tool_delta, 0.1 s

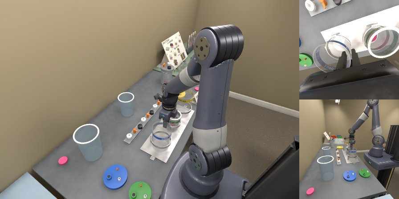R 101 645 584, -2 100 -4, 50 4 86, 18. Base. Camera 1636, 1 63 78, 100 -2 0

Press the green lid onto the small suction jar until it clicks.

R500497464500500499500 B500500500
